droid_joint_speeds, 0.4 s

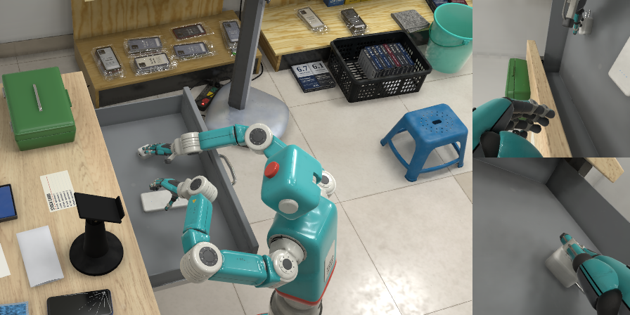R joints 115 21 -128 57 -92 35 -108, 559 -118 747, 13 26 -96, 95 -31 4, 17, tips 37 68 49, 17 95 64, 2 97 71, -11 91 68, -26 81 56. L joints 129 41 -96 112 63 -72 35, 438 89 892, 40 33 -85, -81 57 -16, 56, tips 10 2 82, 14 -64 83, 3 -64 83, -8 -64 80, -18 -64 69. Torso joints 153. Camera -65 1132 2433, 19 -63 -76, -90 -42 12

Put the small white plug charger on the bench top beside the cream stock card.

[-0.01, 0.05, 0.15, 0.14, -0.26, 0.16, 0.23, 0.76, 0.000, 0.000, 0.000, 0.000, 0.000, 0.000, 0.003, -0.009, 0.007, 0.000, 0.004, -0.002, 0.000, 0.000, 0.000, 0.00, 0.00, 0.00, 0.00, 0.01, 0.00, 0.00, 0.12, 0.000, 0.000, 0.000, 0.000, 0.000, 0.000, 0.000, 0.000, 0.000, 0.000, 0.000, 0.000, 0.000, 0.000, 0.000, -0.002]
